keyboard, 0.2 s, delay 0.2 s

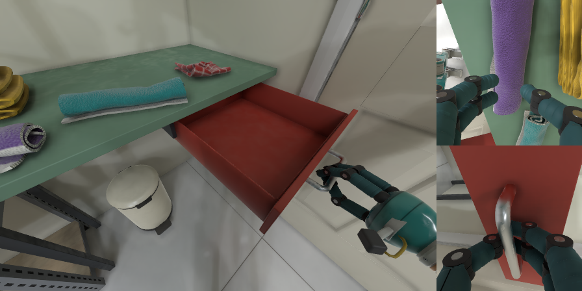R 232 267 179, -36 25 90, -9 -97 24, 0, tips 0 -5 145, 12 3 145, -12 4 147. L -398 41 117, -4 99 9, -47 -10 88, 25, tips 0 22 145, 12 -20 146, -12 -20 147. Base. Head -18 45. Camera 1039, 0 71 71, 100 0 0

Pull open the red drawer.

L> x1
